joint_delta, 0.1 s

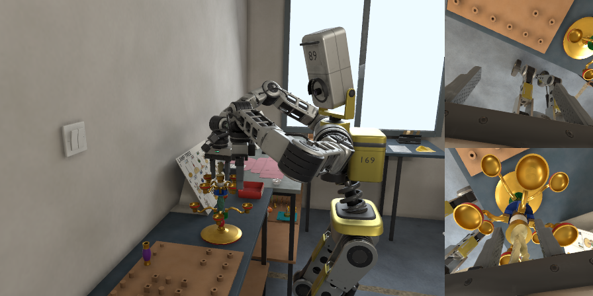R joints 123 -8 -129 72 -41 67 157, 459 54 253, 0 0 -100, 99 -16 0, 48. L joints 118 73 -93 123 110 -105 62, 328 295 333, 0 0 -100, 18 -98 0, 110. Torso joints 418. Base. Camera 126 1268 674, 25 -94 -24, -97 -25 -1

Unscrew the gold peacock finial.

R500500499500501500504500 B500500500
